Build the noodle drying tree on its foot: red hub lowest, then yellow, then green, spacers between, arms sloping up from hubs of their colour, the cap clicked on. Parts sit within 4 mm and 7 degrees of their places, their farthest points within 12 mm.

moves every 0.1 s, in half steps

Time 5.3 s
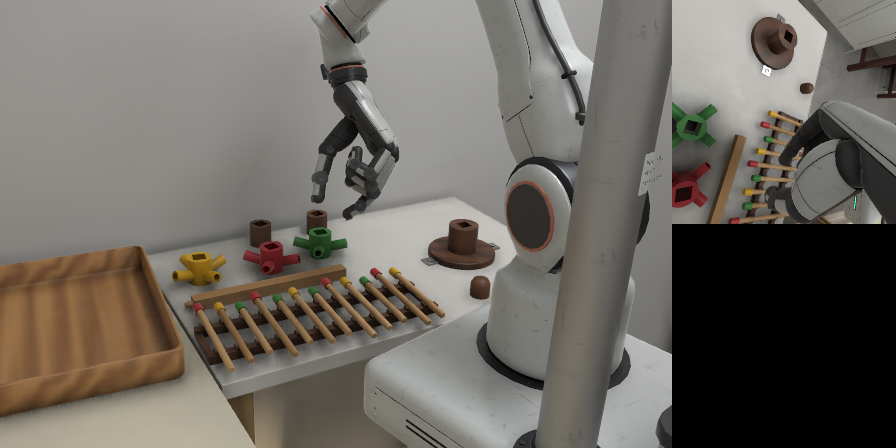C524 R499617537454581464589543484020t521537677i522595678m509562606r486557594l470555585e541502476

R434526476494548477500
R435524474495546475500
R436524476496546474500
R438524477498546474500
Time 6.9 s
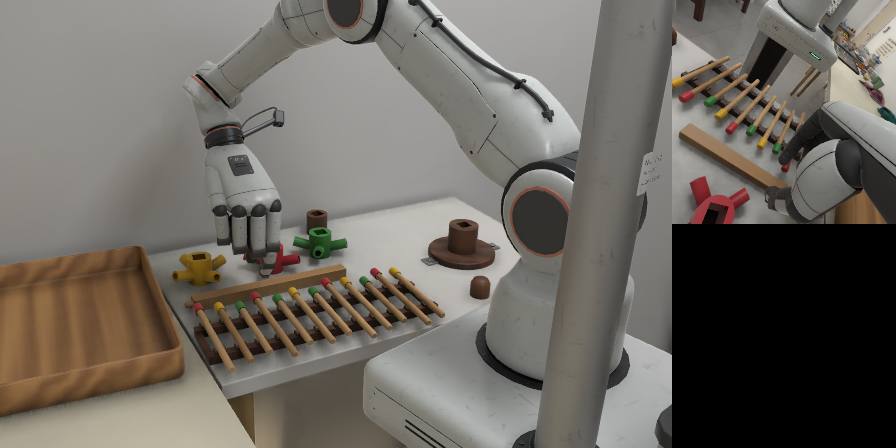C524 R469640528501600501543500410020t521537677i522595678m509562606r486557594l470555585e512529486

R503508499
hold
hold
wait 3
R504498499
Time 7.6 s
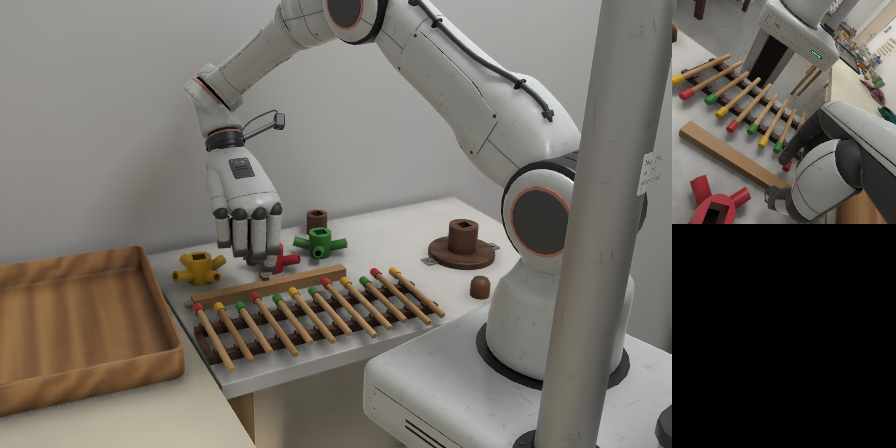C524 R469640527500600501543501410020t521537677i522595678m509562606r486557594l470555585e512529486

hold
hold
hold
R502510501
R502524501500502500500
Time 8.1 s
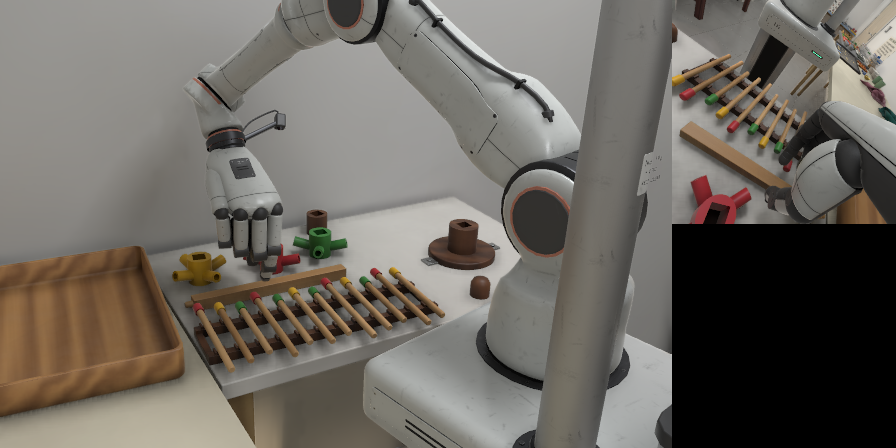C524 R469641528500600501543501410020t521537677i522595678m509562606r486557594l470555585e511530487

R503532499
R501532498
R501526498
R503520499
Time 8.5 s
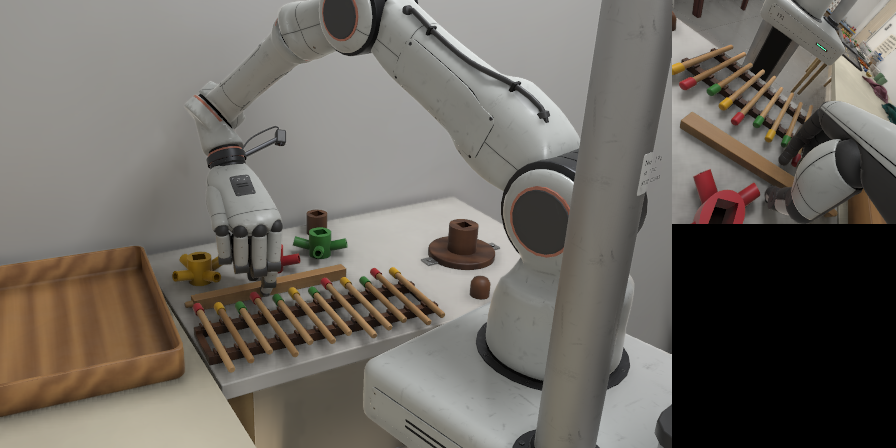C524 R469648527500600500542500409020t521537677i522595678m509562606r486557594l470555585e510533488

R502508501
hold
hold
hold
Rt500506499i500496500
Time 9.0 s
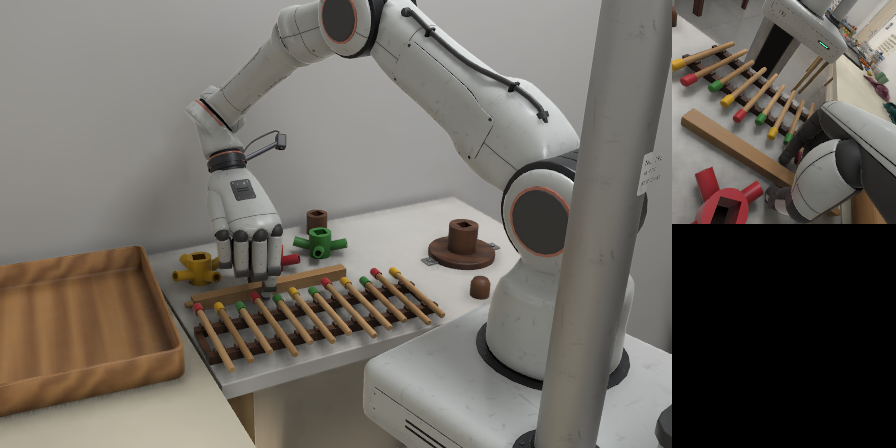C524 R469650528500600501543500409020t521537677i522595678m509562606r486557594l470555585e510534488

hold
Rt500506500
Ri500496500
Rt500503500i500496500
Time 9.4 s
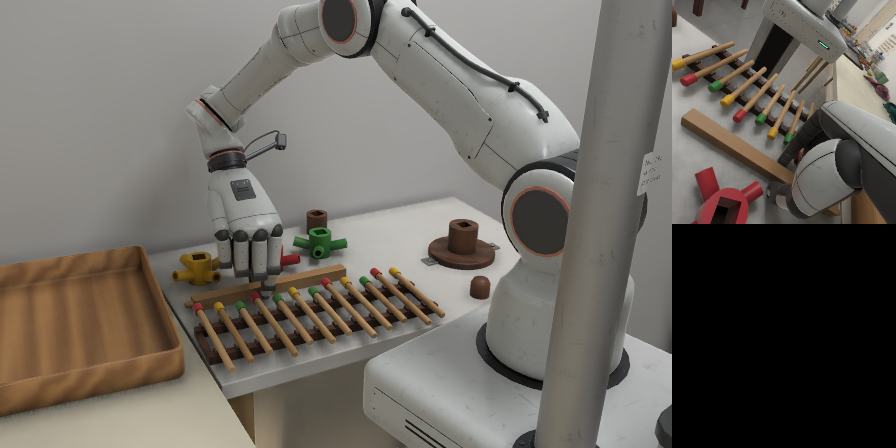C524 R469649528500600501543500409011t522544677i522590678m509562606r486557594l470555585e510534488

Rt500504500i500496500
Rt500504500i500496500
Rt500504500i500496500
Rt499500500i500499500
Rt500507498i501493498m500500498r500500498l501500498
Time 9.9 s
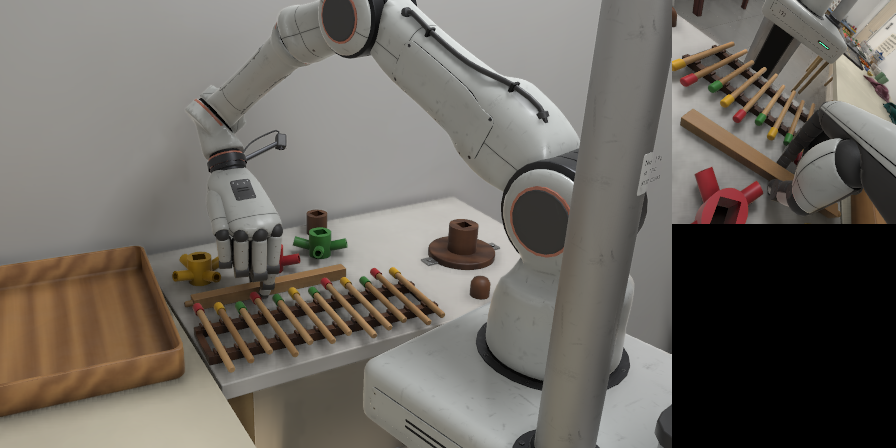C524 R469649528500600501543500409006t521546677i522587678m509562606r486557594l470555585e510534488

Rt501515495i502486495m500499495r500500496l501500496
Rt502520493i503482493r500500496
Rm500500495r500500496l501501496
Rt502519494i503482494m500500495r500500496l501501496
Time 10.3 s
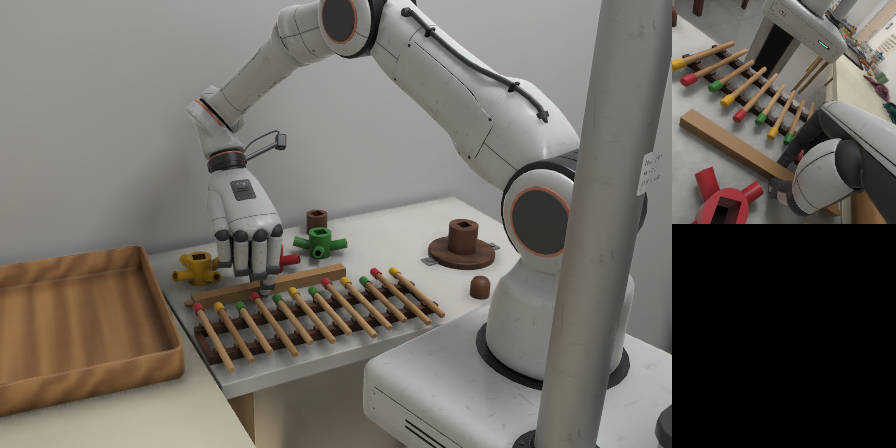C524 R469650528500600501543500409003t522549676i522585677m509562600r486557589l470556580e510534488

Rr500500496
Rm500500496r500501496l500501497
Rm500500496r500501496l500501497
R503488499
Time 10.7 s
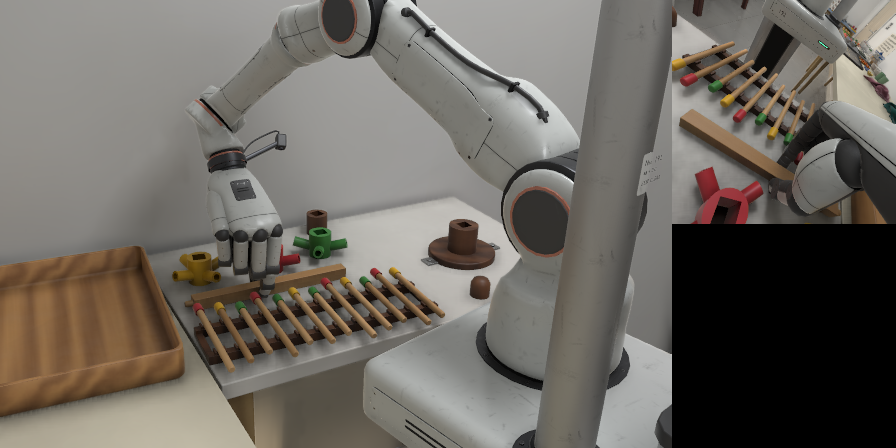C524 R469649528500600500543500409003t522549676i522585678m509562595r487557584l470558576e510534488

R503472499m500500496r499501497l500501497
R502462501499500502500
R504462501498500506500m500501497r499502498l500501498
R510464501498500514500
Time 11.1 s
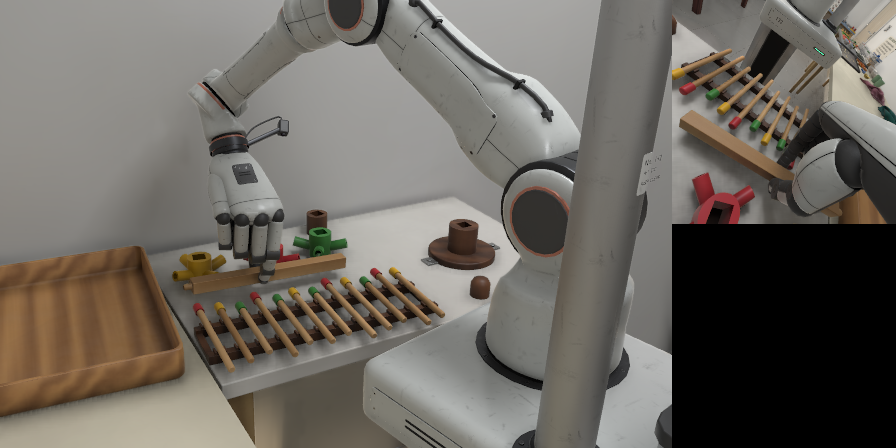C524 R469642528496600500543501410004t522549676i522585678m510562591r486559581l469559573e512530487

R516464503497500524500m500502498r500502498l500501499
R531460508496500532500
R550454513498502541500
R564448516500506546500
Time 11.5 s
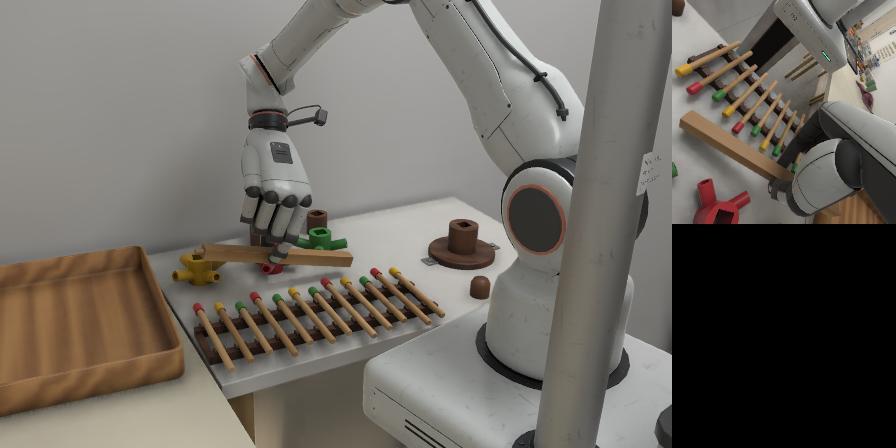C524 R476633530470595499540512409004t522549676i522585678m510564589r486560580l469560573e524517485

R574446519504508549500
R580450520507510546500
R580454520507516544500
R580456518506522542500
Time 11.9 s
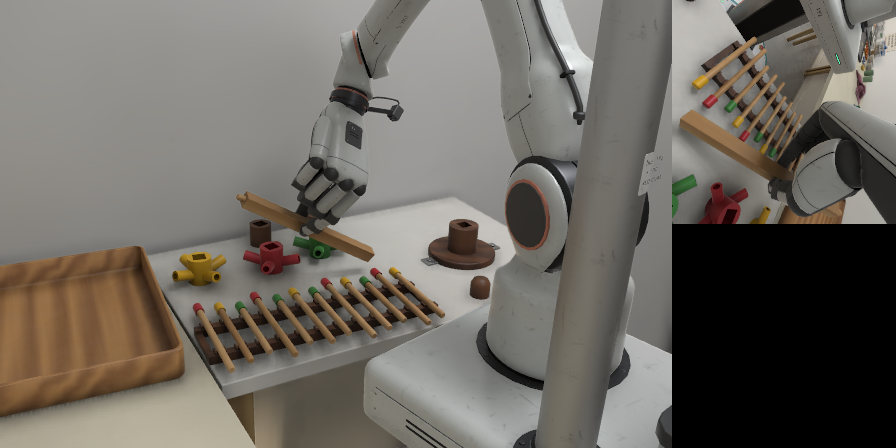C524 R491622535439579509523528407004t522549676i522585678m510564589r486560580l469560573e544503478

R581460517505526537500
R577462515504528535500
R573466514504530535500
R574468512503532537500
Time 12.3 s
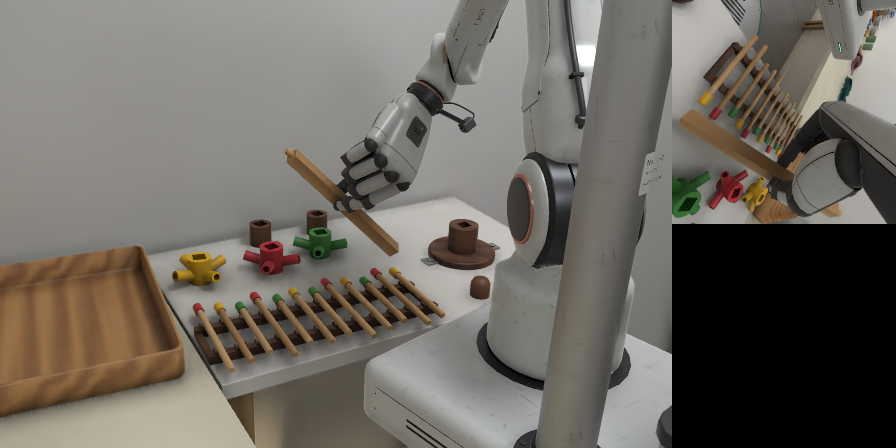C524 R507613540423559526493534406004t522549676i522585678m510564589r486560580l469560573e558497472

R574470512506530535500
R574472512508530536500
R574472512510530535500
R574474512513530533500
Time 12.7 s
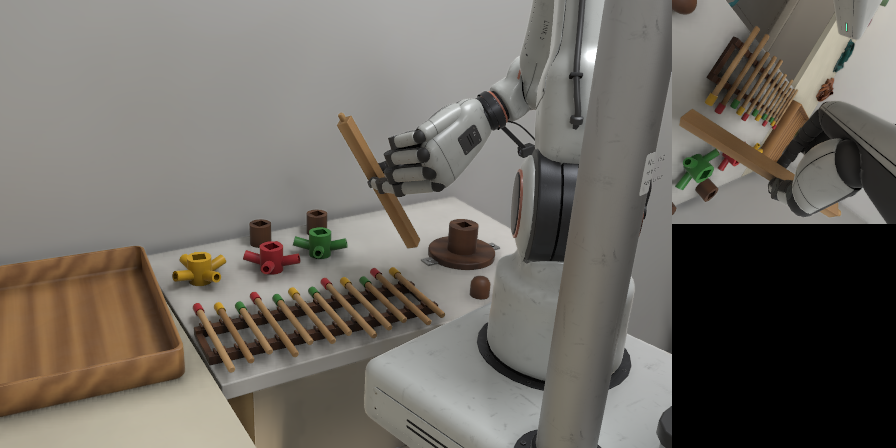C524 R523605544419534548463534413004t522549676i522585678m510564589r486560580l469560573e569496469

R576474513515532534500
R575474515515532534500
R577474515517532533500
R577476515518532531500
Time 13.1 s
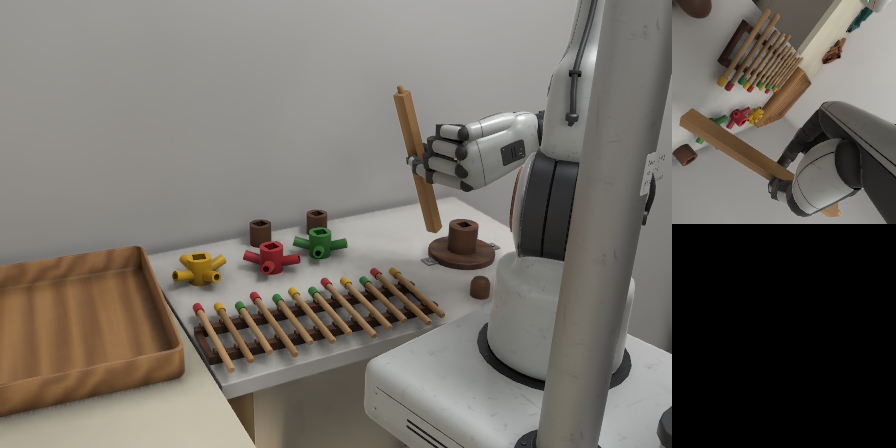C524 R541598548428508569436530429004t522549676i522585678m510564589r486560580l469560573e579497469

R577480513518534529500
R574484512520534525500
R564490511519530520500
R548496508518524516500
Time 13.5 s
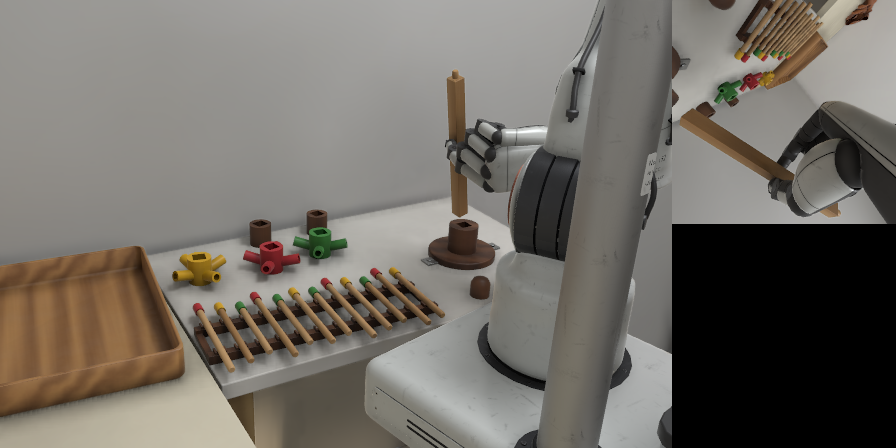C524 R557594552446485583417525450004t522549676i522585678m510564589r486560580l469560573e589501471

R528500504515516511500
R514506502513510506500
R504514501508506502500
R498522499504504501500
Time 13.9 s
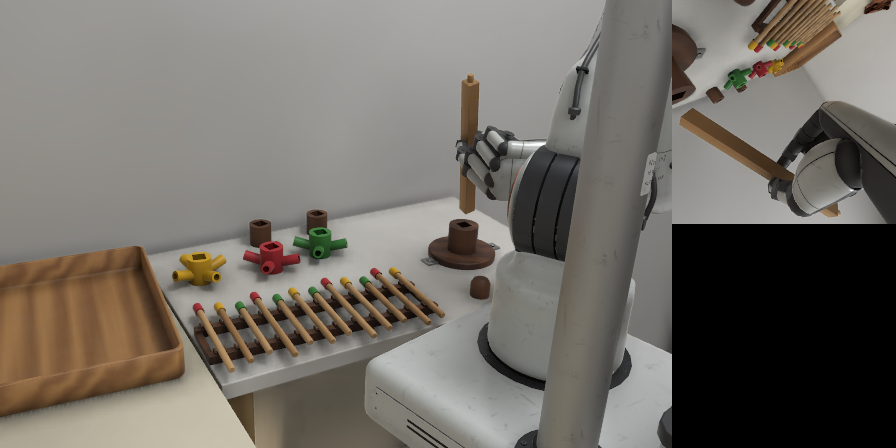C524 R561596553453476585413525458004t522549676i522585678m510564589r486560580l469560573e594505474

R497524497
R499520497
hold
hold
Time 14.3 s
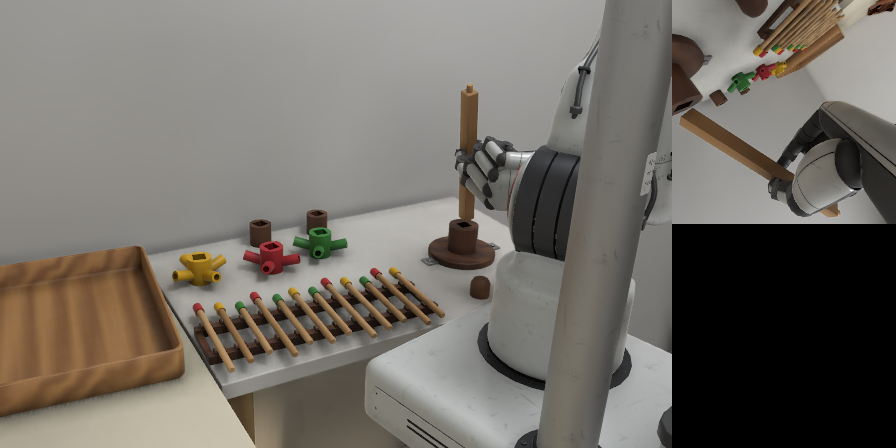C524 R561600553453476585412525459004t522549676i522585678m510564589r486560580l469560573e596507477

hold
hold
hold
R496498499
hold
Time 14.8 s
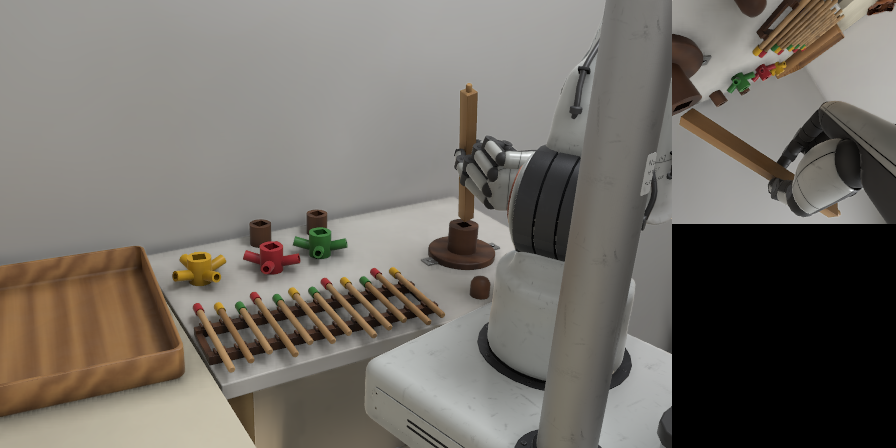C524 R560600553453476585412525459004t522549676i522585678m510564589r486560580l469560573e595507477

hold
hold
R500506500502498501500
R502512501501496503500
R502514501
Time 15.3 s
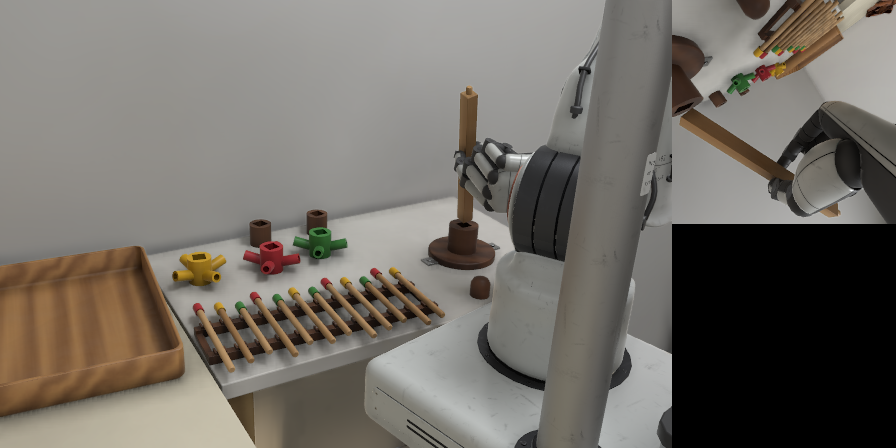C524 R560601553452475584413524458004t522549676i522585678m510564589r486560580l469560573e597509478

R500512500
R497506495
R497502491
R497498491498500499500
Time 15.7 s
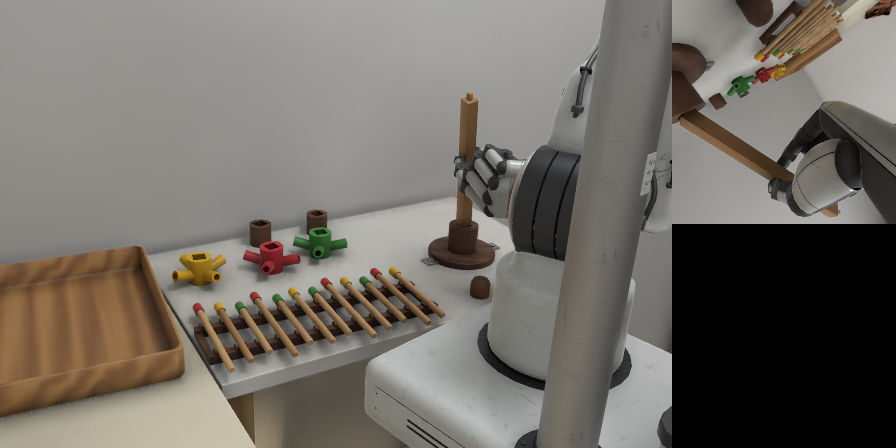C524 R560603552452475584413524457004t522549676i522585678m510564589r486560580l469560573e598510479

R497496495496500501500
R499496502493500502500
R503494509489500503500
R505492516484498505500
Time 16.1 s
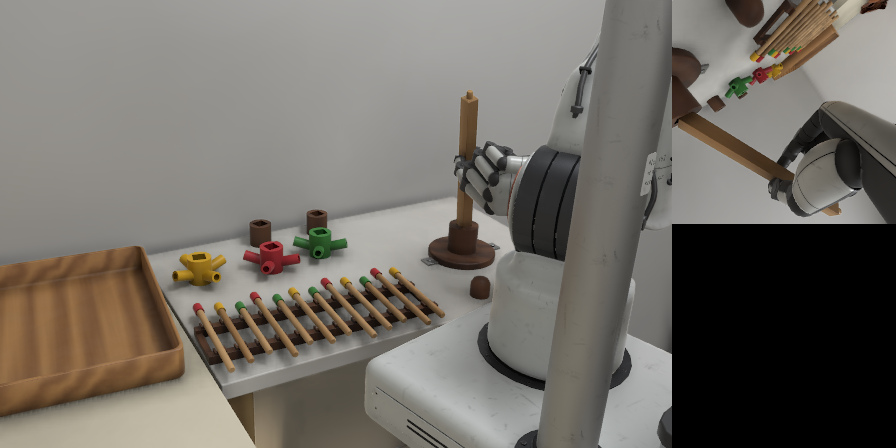C524 R561602553452479585412520456004t521549676i522585678m510564589r486560580l469560573e597509478

R507492523481498507500
R510494530477500507500
R510494535474502509500t503518495r499501499
R510498535476502509500
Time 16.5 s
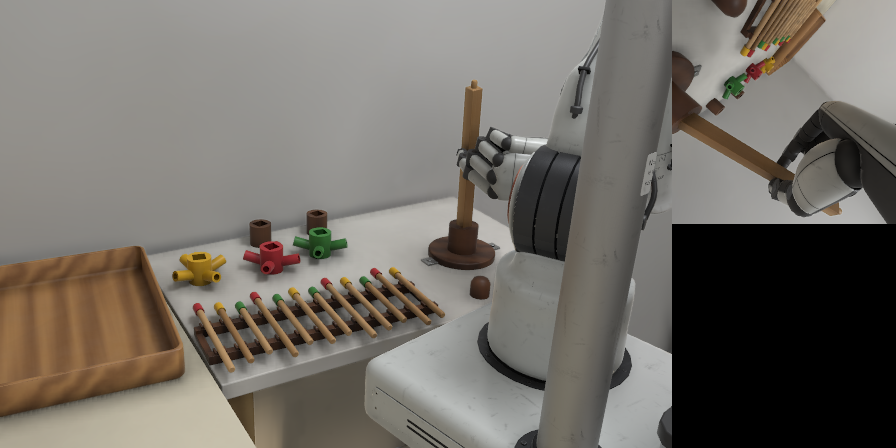C524 R563601559453492588412507453004t521549676i522585678m510564589r486560579l469560573e595508478

R509502532479500506500
R505510518489500503500
R501514504
R499512497
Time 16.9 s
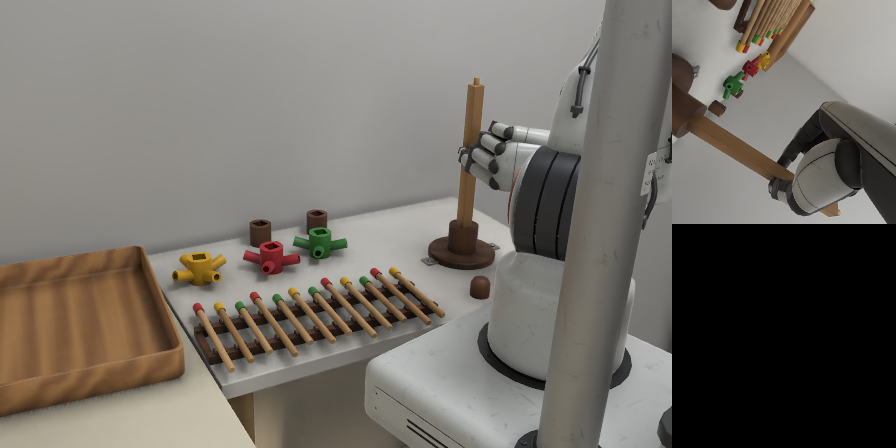C524 R564603564453499588412500453004t521549676i522586678m510564589r485561579l469560572e596510480

R499506497500500500500
hold
hold
R499512497t505522492i504477491r500501500
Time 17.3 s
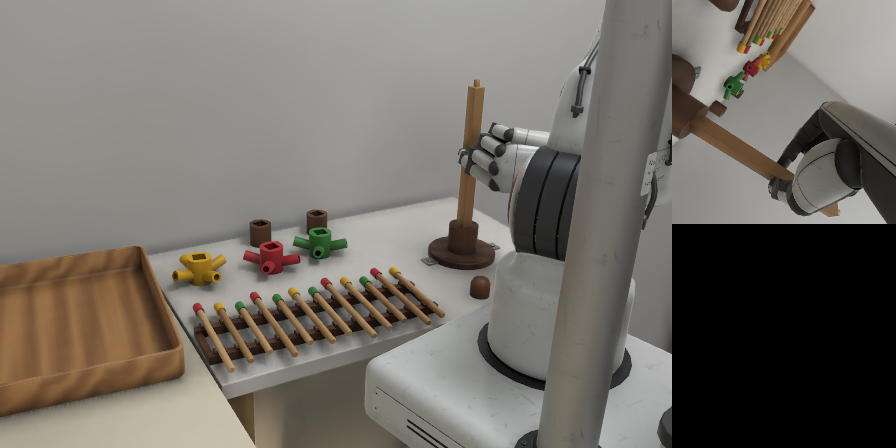C524 R564604564453499588412500453004t521549676i522586678m510564589r485561579l469560572e596510480

R499524497t505524492i504476491
R499530497i504475491
R499530497500500500500
R499532497
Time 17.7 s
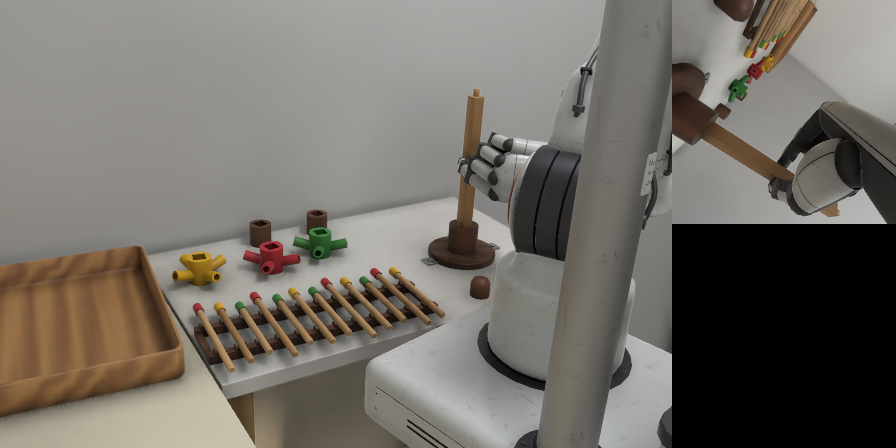C524 R564609565453498588412499453004t521549676i522585678m510564589r486561579l469560572e598514483

R499532497
R497532497
R497530497
R497528497
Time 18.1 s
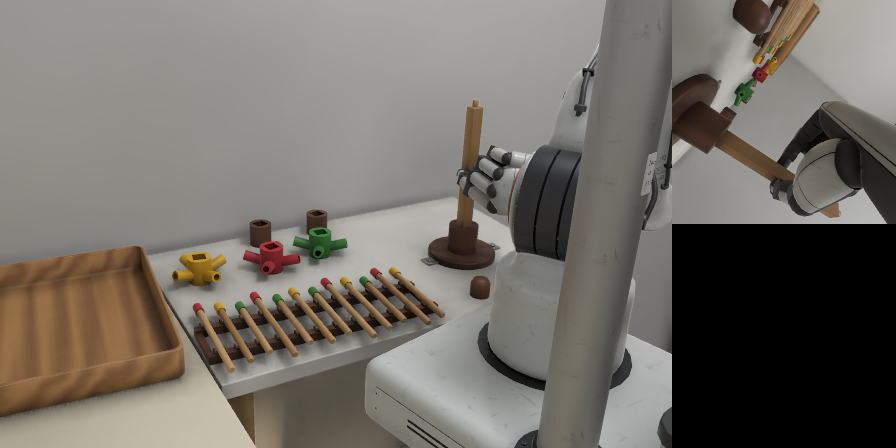C524 R564614565453498588412499453004t519550676i522586678m510564589r486561579l469560572e600518487

R499528497
R499520497
Rt509524492
hold
hold
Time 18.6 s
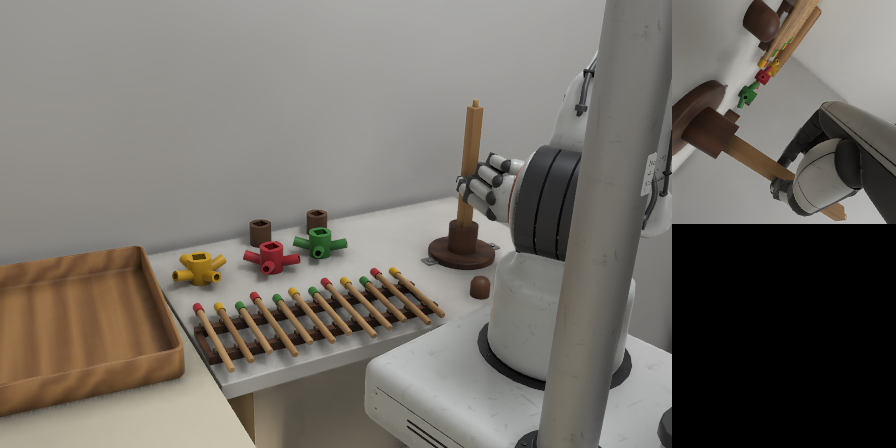C524 R565617565453498588412499453004t518550676i522586678m510564589r486561579l469560572e601520488

R497504495t505512497i502487496
R497500495t499500500i500499500
R499500497500500500500t500499500i500501500
Rt500499500i500502500
